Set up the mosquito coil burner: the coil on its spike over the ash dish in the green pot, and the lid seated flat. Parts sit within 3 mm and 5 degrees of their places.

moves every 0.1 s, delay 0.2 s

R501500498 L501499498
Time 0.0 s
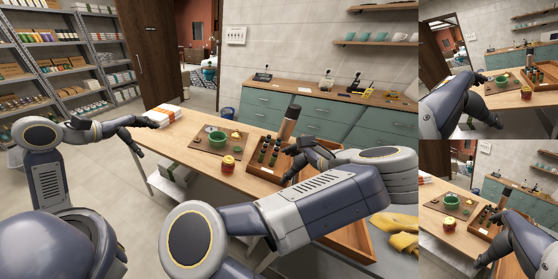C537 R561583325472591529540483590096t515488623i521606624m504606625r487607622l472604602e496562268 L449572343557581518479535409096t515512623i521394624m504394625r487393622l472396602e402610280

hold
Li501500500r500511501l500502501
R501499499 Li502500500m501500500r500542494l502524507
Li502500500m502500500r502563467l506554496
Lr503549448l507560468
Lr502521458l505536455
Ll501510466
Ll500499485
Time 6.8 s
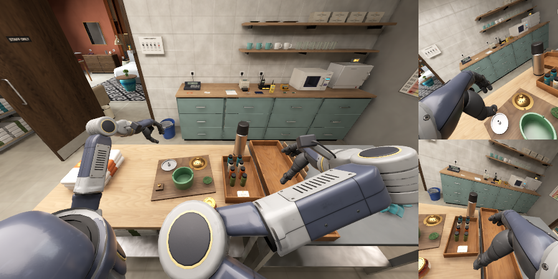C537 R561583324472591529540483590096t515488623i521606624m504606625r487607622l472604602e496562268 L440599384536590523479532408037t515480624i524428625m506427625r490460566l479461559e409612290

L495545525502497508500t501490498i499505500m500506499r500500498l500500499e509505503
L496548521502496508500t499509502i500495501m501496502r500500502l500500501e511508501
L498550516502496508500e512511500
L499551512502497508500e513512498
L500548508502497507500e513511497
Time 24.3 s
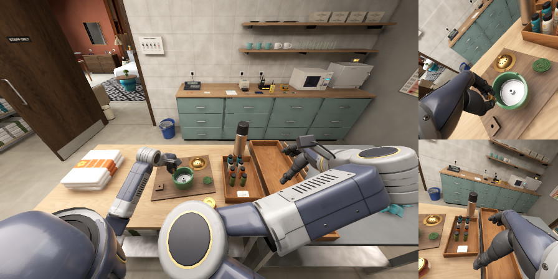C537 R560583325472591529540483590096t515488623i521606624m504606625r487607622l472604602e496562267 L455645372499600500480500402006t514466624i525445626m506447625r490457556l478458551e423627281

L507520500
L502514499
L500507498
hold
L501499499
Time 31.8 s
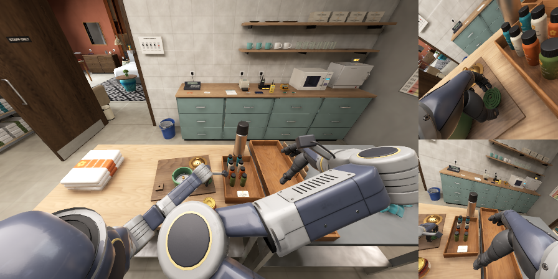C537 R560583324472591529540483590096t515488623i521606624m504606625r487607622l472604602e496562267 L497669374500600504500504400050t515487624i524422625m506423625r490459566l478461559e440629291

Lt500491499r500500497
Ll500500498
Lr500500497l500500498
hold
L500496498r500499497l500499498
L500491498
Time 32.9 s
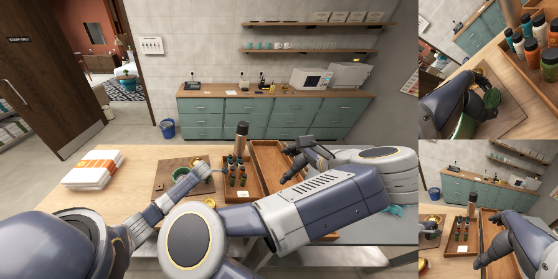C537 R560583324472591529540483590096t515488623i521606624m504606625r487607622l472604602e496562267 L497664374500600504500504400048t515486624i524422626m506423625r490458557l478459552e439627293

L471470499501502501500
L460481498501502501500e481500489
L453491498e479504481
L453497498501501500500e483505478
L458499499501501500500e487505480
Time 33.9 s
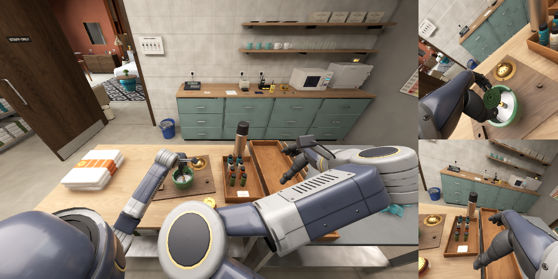C537 R560583325472591529540483590096t515488623i521606624m504606625r487607622l472604602e496562268 L465645374500600507495507400048t515486624i524422626m506423625r490458556l478458551e427628283

hold
hold
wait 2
L501505498
L501512498
L500520499
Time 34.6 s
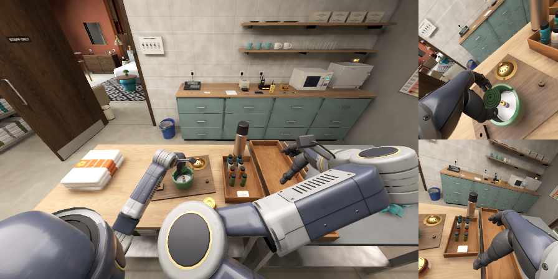C537 R560583324472591529540483590096t515488623i521606624m504606625r487607622l472604602e496562267 L463645374500600507495507400048t515486624i524422626m506423625r490458556l478458551e427628282

L500524499501500501500
L500520499
L500514499t499492500r500499500
L501511499
L501510498e500501497
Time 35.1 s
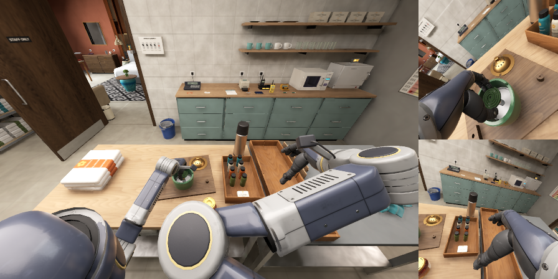C537 R560583324472591529540483590096t515488623i521606624m504606625r487607622l472604602e496562267 L463656374500600507495507400048t515486624i524422626m506423625r490458556l478458551e430631278

L500509499
L499507499
L500504499
hold
Lt501491499
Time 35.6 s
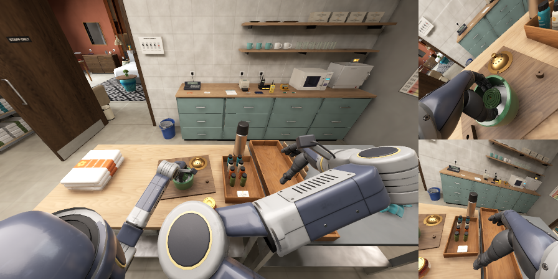C537 R560583325472591529540483590096t515488623i521606624m504606625r487607622l472604602e496562267 L463661374500600507495507400048t514486625i524423626m506423625r490457556l478458551e431632275

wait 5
L501499499
hold
L501499499
Lt501493499i499503499m500503499
Lt500498500i500501500m500501500
Lt500501500i500499500m500499500
Lt500502500i500498500m500498500
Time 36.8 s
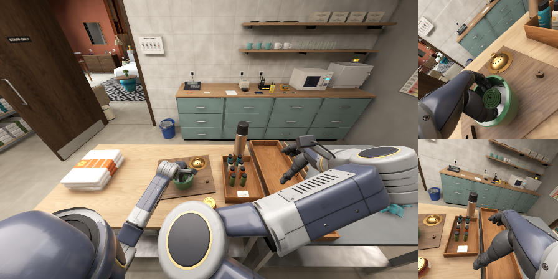C537 R560583325472591529540483590096t515488623i521606624m504606625r487607622l472604602e496562268 L463661375500600507495507400049t514487624i524423625m506424625r490457556l478458551e431632275

hold
L501494499
L501488499t501499500i500504500m500499500r500503510l501503509
L501478499501499500500i500505500
L501472500i500505500
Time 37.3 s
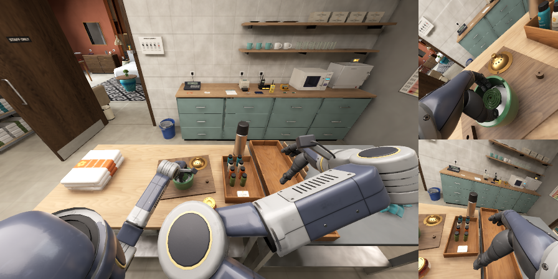C537 R560583325472591529540483590096t515488623i521606624m504606625r487607622l472604602e496562267 L464660375500600507495507400052t514489624i524421625m506422625r490457557l478458551e431632276

L505473506503497500500t500497500i499500500m500501500l500500501
L509478514504495500500t500493499i500501499m500503499r500500499l500499499
L515487525505494500500t500490499i500502500m500505499r500500497l501500497e499487529
L519495535505494501500t500492499i500502500l501499497
L522499540506493501500t500492499i500503500m500507499r500500497
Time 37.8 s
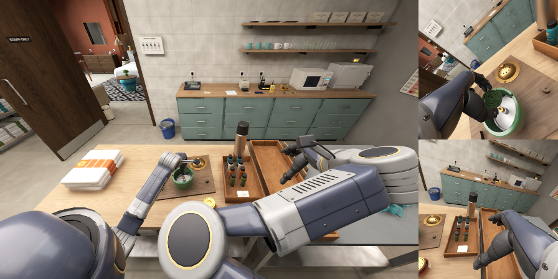C537 R560583325472591529540483590096t515488623i521606624m504606625r487607622l472604602e496562268 L466647380499599512501512401047t515485624i524426625m506422625r490460565l478461559e429629283

L523499541507493500500m500508498r500500497l501500498
L522500541507493500500l500500498
L521502539506493501500m500508499r500500497l500500498e520481532
L518509531506493501500e520485524
L513516521506494501500r500499497l500499498e518492514
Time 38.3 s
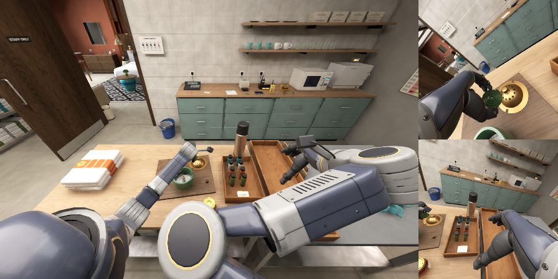C537 R560583324472591529540483590096t515488623i521606624m504606625r487607622l472604602e496562267 L477647402496598522514522403045t515485624i524427625m507423625r490460561l479460555e436621301

L507517510505495500500
L502512503504497500500
L500506499t500491499r500499498l500499498
hold
L500500498
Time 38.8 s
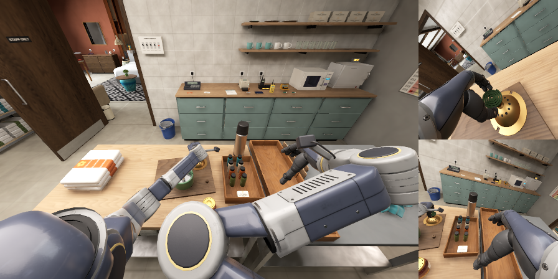C537 R560583324472591529540483590096t515488623i521606624m504606625r487607622l472604602e496562267 L482654411493596529522529407045t515485624i524427625m507423626r490459558l478459553e443617308

Lr500498499
hold
hold
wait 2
L501496495500498498500
L502492491501496496500
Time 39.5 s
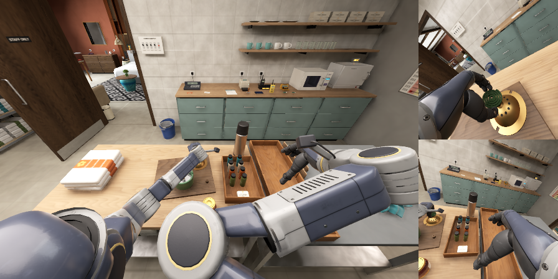C537 R560583324472591529540483590096t515488623i521606624m504606625r487607622l472604602e496562267 L482655411493596529522530407045t515485624i524427625m507423626r490457555l478458551e443617308

L502489483501493494500
L503488475501490492500
L504492469502488490500
L505497466502487489500
L505500465501487489500
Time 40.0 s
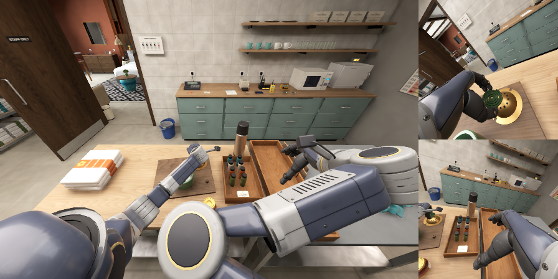C537 R560583324472591529540483590096t515488623i521606624m504606625r487607622l472604602e496562267 L483651404499596530534528410045t515485624i524427625m507423626r490457555l478458551e443621304

L505501465501487489500
L505502465501487489500e503513479
L506501465502487489500
L506501466502488489500
L505501468501489490500
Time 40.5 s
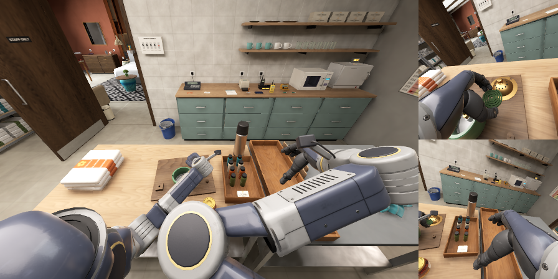C537 R560583324472591529540483590096t515488623i521606624m504606625r487607622l472604602e496562267 L486651385512593534562520424045t516485624i524427625m507423626r490457555l478458551e445630291

L504500476501492493500
L503500485500495496500
L502501493500498498500
L501500498500499499500
hold
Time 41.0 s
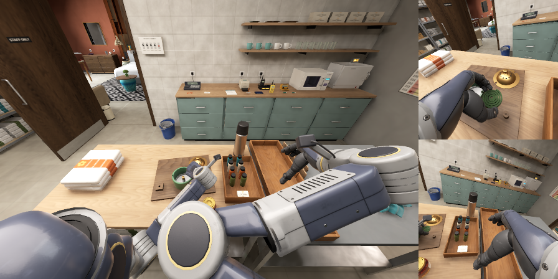C537 R560583325472591529540483590096t515488623i521606624m504606625r487607622l472604602e496562268 L488651373520590539575512435045t515485624i524427625m507423626r490457555l478458551e447634281

hold
hold
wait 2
L504502499
L509507499
L516513499500501500500t499491500m500507498
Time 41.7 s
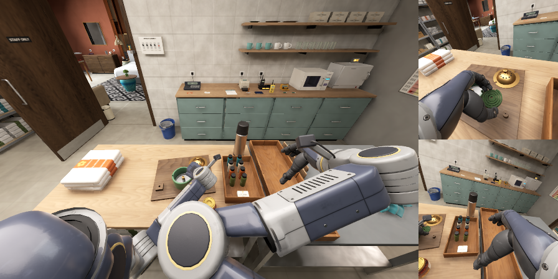C537 R560583325472591529540483590096t515488623i521606624m504606625r487607622l472604602e496562267 L488651373520590539576511435045t516485624i524427625m507423626r490457555l478458551e447635281

L520517499501501500500
L516519499
L509519499
L505518499
L502516498500500499500
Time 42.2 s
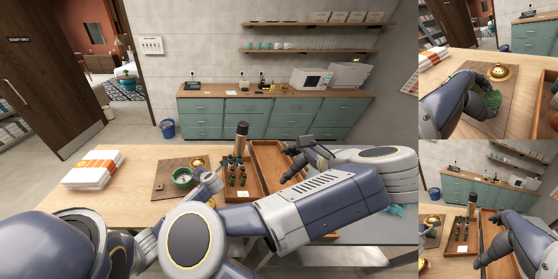C537 R560583325472591529540483590096t515488623i521606624m504606625r487607622l472604602e496562267 L496660373520590539575512435045t515485625i524428625m507423626r490457555l478458551e449634282

L500511498
L500507499
L500506499e498499502
L500505499e498499502
L500503499e499499501
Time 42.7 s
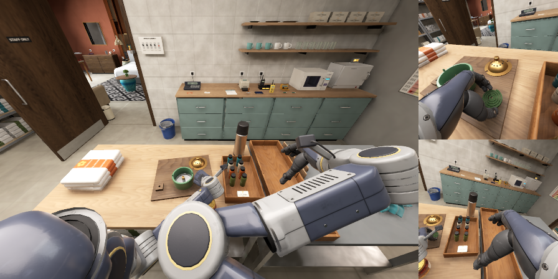C537 R560583324472591529540483590096t515488623i521606624m504606625r487607622l472604602e496562267 L497667373521590539575511435045t515485625i524428625m507423626r490457555l478458551e450635281

hold
hold
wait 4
Lt500495499i500501500m500504499
Lt500499500i500499500m500501500
Lt500502500i500498500m500499500
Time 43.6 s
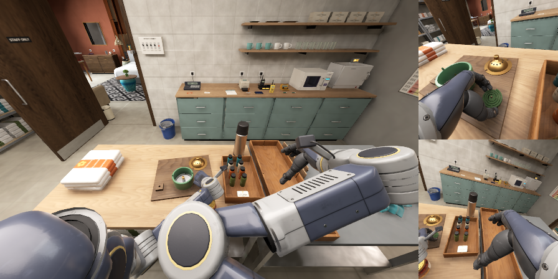C537 R560583325472591529540483590096t515488623i521606624m504606625r487607622l472604602e496562267 L496668373521590539575511435045t515485625i524427625m507423626r490457555l478458551e449635281

Lt500503500i500497500m500497500
Lt500504500i500496500m500496500
Lt500507500i500490500m500493500r500501502l500501501
Li500490500r500504503l501503503
Li500492500r500501505l501502505
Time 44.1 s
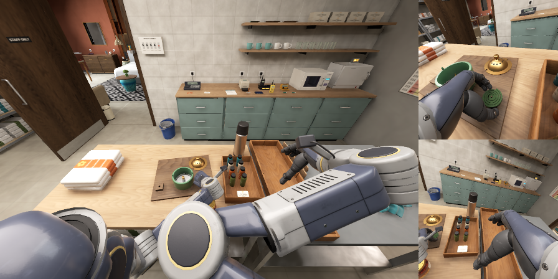C537 R560583325472591529540483590096t515488623i521606624m504606625r487607622l472604602e496562267 L497669373521590539575511435052t515488625i524424625m507419626r490457555l478458551e449635281

Lt500501499r500501504
Lr500499505l500500502
L501499499498500502500t500499500r500501505l500500502
L501499500494500504500
L502499501490499506500l501500502
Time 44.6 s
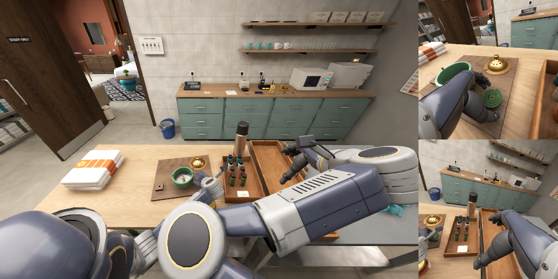C537 R560583324472591529540483590096t515488623i521606624m504606625r487607622l472604602e496562267 L497669373521590539575511435065t515494624i524414625m507414626r490459562l478461556e449635281

L503499502487499508500r500500501
L503498502485499509500l500500502
L503498502484498510500
L503499501486498509500l500500501
L503499500488499507500
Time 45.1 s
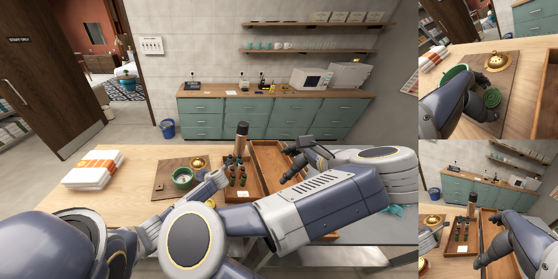C537 R560583325472591529540483590096t515488623i521606624m504606625r487607622l472604602e496562267 L497669373509597521575507434064t515493625i524414625m507414626r490460566l479461558e454629293

L502499500492500505500
L501498500496500502500
hold
hold
hold
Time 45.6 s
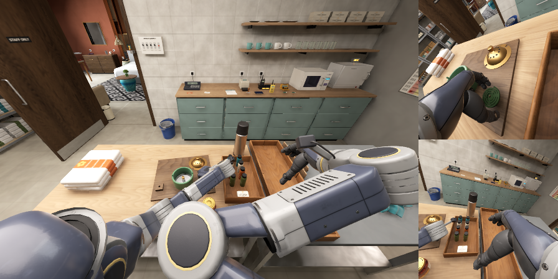C537 R560583324472591529540483590096t515488623i521606624m504606625r487607622l472604602e495562267 L497669373497600502576504435064t515493625i524414625m507414626r490460566l479461559e460623302

hold
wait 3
L499500499501499500500t500497500i500505500m499504500
Lt500496500i500506500m499505500
Lt500496500i500506500m500505500
Lt500496500i500505500m500505500
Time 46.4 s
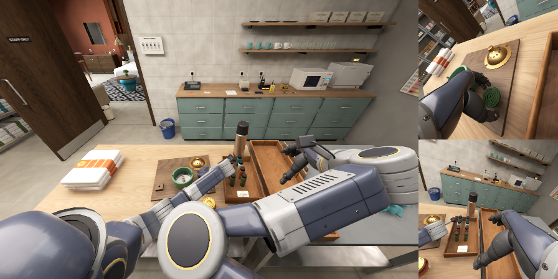C537 R560583324472591529540483590096t515488623i521606624m504606625r487607622l472604602e496562267 L497669374497600503576504435060t515491625i524416625m506416626r490460566l479461559e460623302

Lt500496500i500505500m500506500
Lt500496500i499500500m500506500
Lt500496500m500501500
Lt500497500i500502500m500502499
Lt500493499i500506499m500504498r500500498l500500498
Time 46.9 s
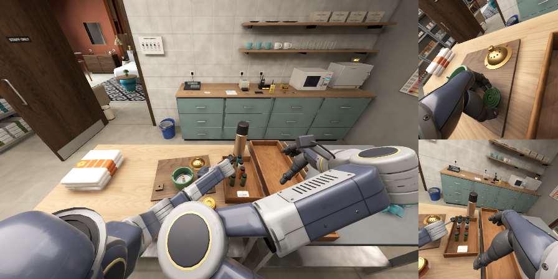C537 R560583324472591529540483590096t515488623i521606624m504606625r487607622l472604602e496562267 L497669374497600503576504435050t516487625i524420625m506422626r490460566l479461559e460623302

Lt500493499m500505499r500500497l501500497
Lt500492499i499506500m500506499
Lr500500497l501499497
Lr500500497
Lr500500497l500500498
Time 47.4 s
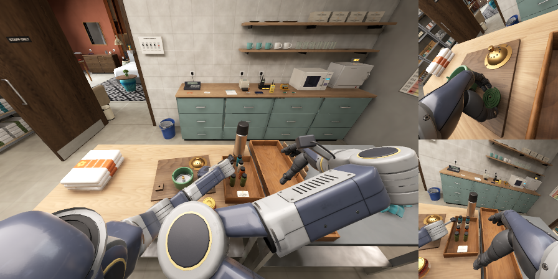C537 R560583324472591529540483590096t515488623i521606624m504606625r487607622l472604602e496562267 L497669374497600503576504435048t516485624i524422625m506423625r490460563l479461557e460623302

Lt499492499r500500497l500500498
L501498498
L501493498r500499497l500499498
L500487498500501501500
L500480498500504501500
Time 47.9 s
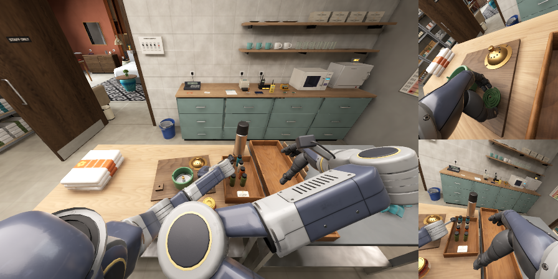C537 R560583324472591529540483590096t515488623i521606624m504606625r487607622l472604602e496562267 L497669374497600503576504435048t515485624i524421626m506423626r491460559l479460553e460623302

L500474498500507500500i500505499r499499499l500499499e492497504
L499470498501512500500e487498503
L496468499501515500500
L492472499500517501500t501491499r500498499
L488476499500517501500
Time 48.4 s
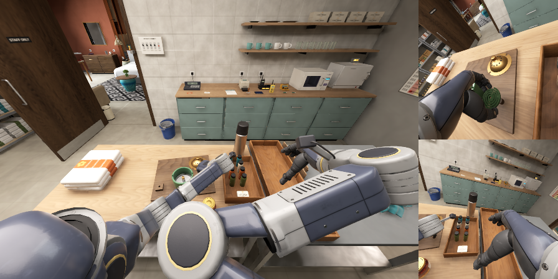C537 R560583324472591529540483590096t515488623i521606624m504606625r487607622l472604602e495562267 L497656373497600504566505425048t515486624i524423625m506423625r490459557l478459551e456623303

L482482498501517500500
L477487498501517500500
L472491498501517501500
L468495499501517501500
L466498499500517500500e476508477
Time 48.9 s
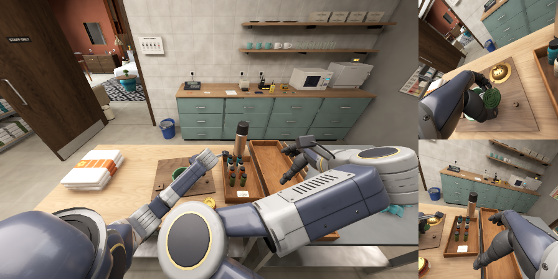C537 R560583324472591529540483590096t515488623i521606624m504606625r487607622l472604602e496562267 L488646373498600506538506408048t515486624i524423625m506423625r490457556l478458551e445625298

L465499499500517500500e478507477
L466499499501516500500e482506478
L469499499501515501500
L478499498501511501500
L487499498500507500500
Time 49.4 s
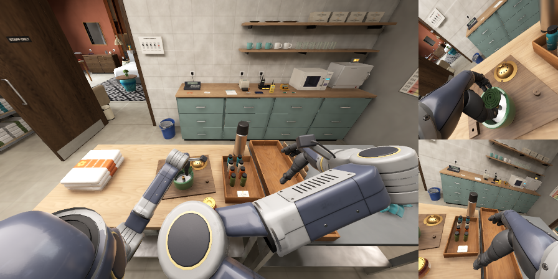C537 R560583324472591529540483590096t515488623i521606624m504606625r487607622l472604602e496562267 L471645374499600507511507401048t515486624i524423625m506423625r490457556l478458551e434630285

L494499499500503500500
hold
hold
hold
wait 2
L500505499
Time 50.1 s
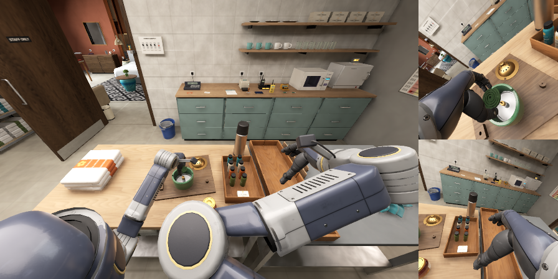C537 R560583324472591529540483590096t515488623i521606624m504606625r487607622l472604602e496562267 L464645374500600507499507400048t515486624i524423625m506423625r490457556l478458551e431630281

L500512499
L500520499500501500500
L500524499
L500521499
L501515499
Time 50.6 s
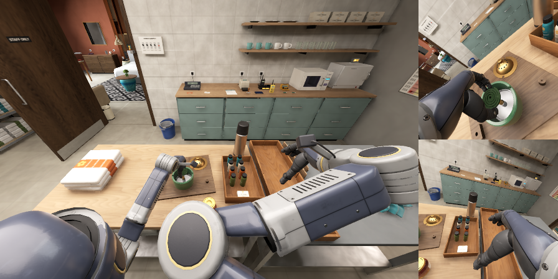C537 R560583324472591529540483590096t515488623i521606624m504606625r487607622l472604602e496562267 L463651374500600507498507400048t515486624i524423625m506423625r490457556l478458551e432632279

L501511498t502491500
L500510498
L500509499
L501507500
L501504499
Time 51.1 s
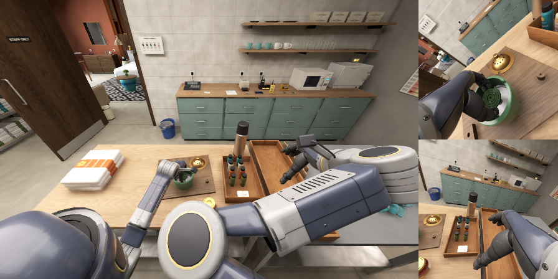C537 R560583325472591529540483590096t515488623i521606624m504606625r487607622l472604602e496562267 L463660374500600507498507400048t516486625i524423625m506424625r490457556l478458551e435634275

L500501499
hold
L500499499t499491499m500504499
hold
hold
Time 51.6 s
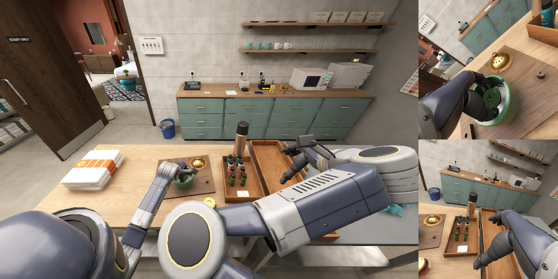C537 R560583325472591529540483590096t515488623i521606624m504606625r487607622l472604602e496562268 L463661374500600507498507400048t517486625i524423625m506424625r490457556l478458551e435634274

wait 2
Lt500495500i500502500m500502500
Lt501500500i500500501m500501500
Lt500502500i500498500m500498500
Lt500503500i500497500m500497500
Lt500503500m500496500
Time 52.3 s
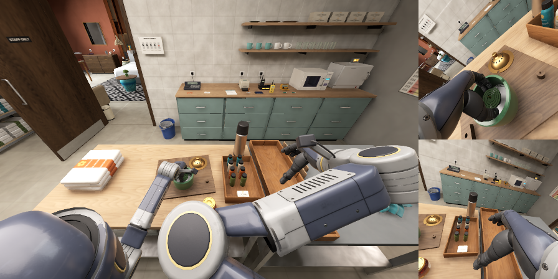C537 R560583325472591529540483590096t515488623i521606624m504606625r487607622l472604602e496562268 L463661374500600507498507400049t516487625i524422626m506424626r490457556l478458551e435634274

Lt500503500i500498500
Lt500504500m500495500
Lm500494500
Lt500505500
Lt500505499m500493500
